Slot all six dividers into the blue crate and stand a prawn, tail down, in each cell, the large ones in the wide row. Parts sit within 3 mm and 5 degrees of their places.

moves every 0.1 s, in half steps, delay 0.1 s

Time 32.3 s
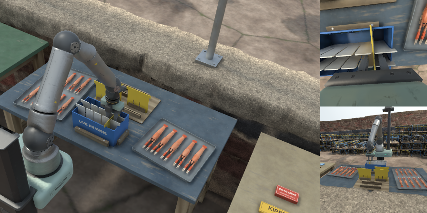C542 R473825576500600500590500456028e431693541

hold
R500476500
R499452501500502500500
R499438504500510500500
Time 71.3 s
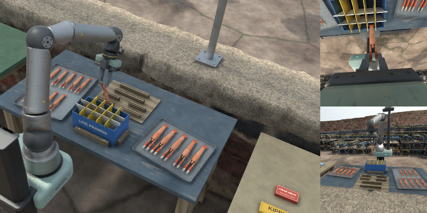C542 R465763568483590461590498457025e411683528

R543564472471504513500
R524566484480502509500
R510552493490500504500
R500532497
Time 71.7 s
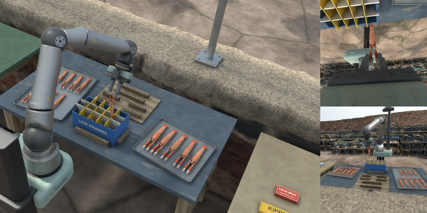C542 R473775563474580446590499455025e419694546

R499520501
R500508500
hold
hold
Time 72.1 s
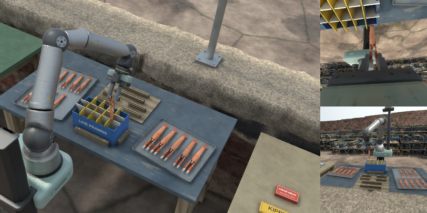C542 R473779563474580445590498456025e419696548

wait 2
R501522501
R501548501
R501570501496500501500
R501584501494500503500e512544548
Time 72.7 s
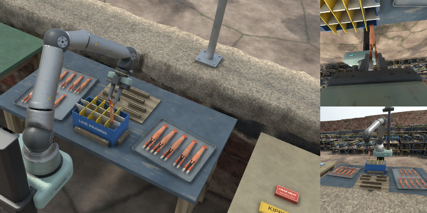C542 R473784563474580445590498456025e420698550

R501592504e511550549
R501592504
R501584501
R501572501
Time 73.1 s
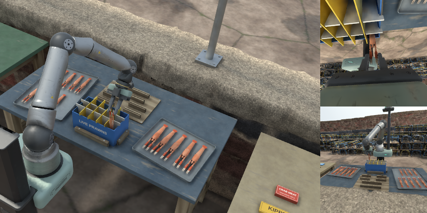C542 R473803564473578443590498456025e423708560

R500550500
R500530500
R500516500
R500510500
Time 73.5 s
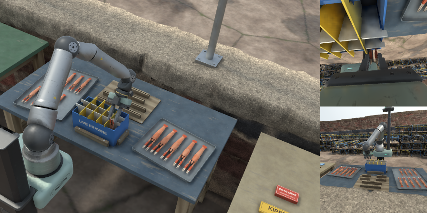C542 R474815564473578443590498456025e426714565

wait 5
R500500500
hold
hold
hold
R500500500500500500511
hold
hold
hold
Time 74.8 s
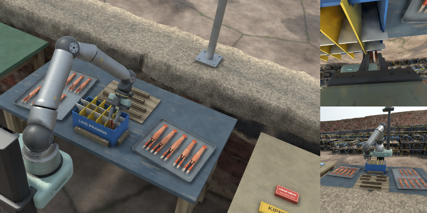C542 R474816564473578443590498456025e426715565

hold
hold
hold
hold
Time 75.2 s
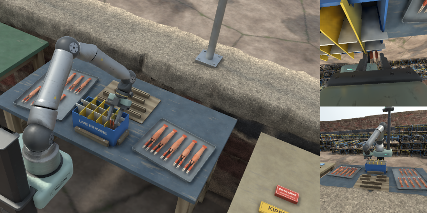C542 R474816564473578443590498456036e426715565

hold
hold
hold
hold
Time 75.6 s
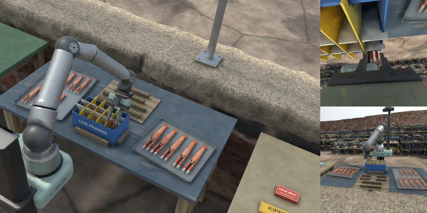C542 R474816564473578443590498456036e426715565

hold
R503478508
R506454514
R502438518501500499500
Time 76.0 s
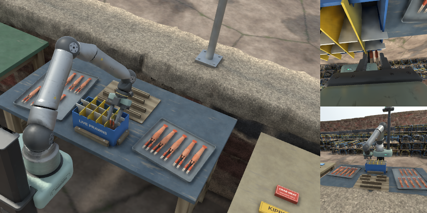C542 R474814565473578443590498456036e426714564

R493432521506500497500
R471436530515498493500
R446446539524498487500
R426464542529496484500e431434439
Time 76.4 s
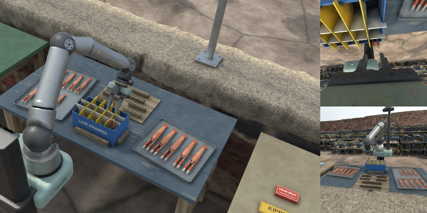C542 R472800570476582448590498456036e421705558

R420482543531496482500e431442436
R417494543531496482500e439450433
R416500541531496482500e445456433
R416506541531498480500
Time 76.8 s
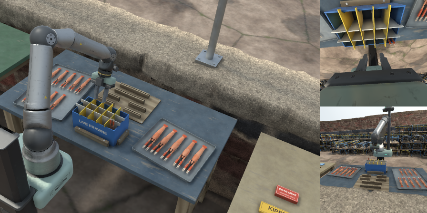C542 R454795579489594468591496458036e407692544

R416512541531498480500
R417516540529498481500
R419520538529498481500
R419524538531498480500
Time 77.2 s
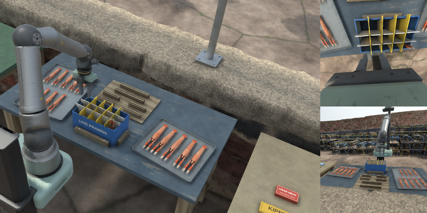C542 R436798588504599490591492458036e397685531

R419526538531498480500
R419530538529498481500
R420534537531498482500e418522490
R423538534534500482500e402534495
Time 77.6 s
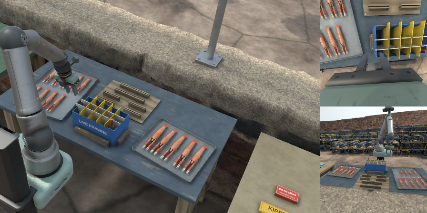C542 R418804597519597513590488457036e386685526

R424542535534500482500e392546496
R427548535532498484500e384560497
R430552532532496487500
R437556528534494491500
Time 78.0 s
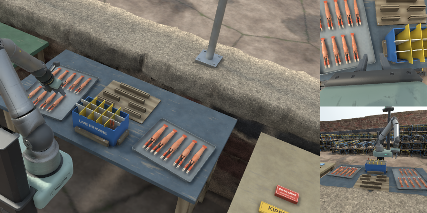C542 R401813604531588536588487455036e362696525

R441560527535492495500
R450564524535488498500
R459566519533486501500
R473564513524490501500
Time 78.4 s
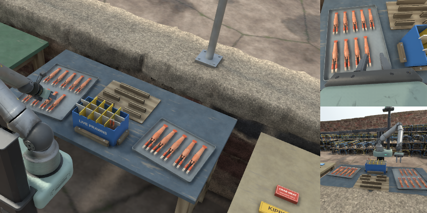C542 R388826610532573560590494458036e341714524

R483560509517492500500
R490544504
R499524501503498500500
R500510500
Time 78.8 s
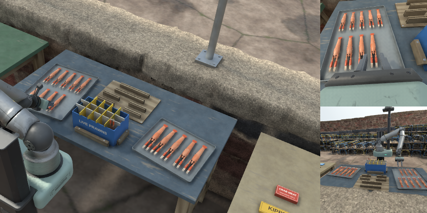C542 R383839612529565571593500463036e333729528

hold
hold
hold
hold
R500516500
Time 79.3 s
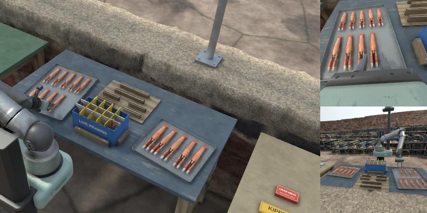C542 R383840612528564571593500463036e332730528

R500532500
R499540501
R499538499
R500528500
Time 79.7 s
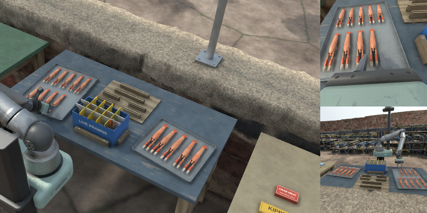C542 R383846613528564571593500463036e331735531

R500516500
hold
hold
R500500500500500500495
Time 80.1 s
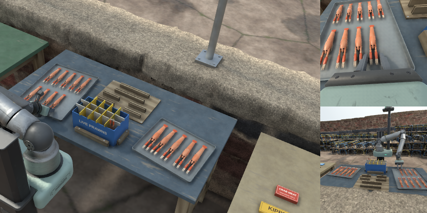C542 R383850613528564571593500463036e330739532

R500500500
R500500500500500500495
hold
R500500500500500500495
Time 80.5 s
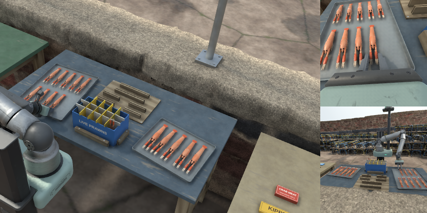C542 R383850613528564571593500463027e330739532

hold
hold
hold
R501472499500498500495
R504442499
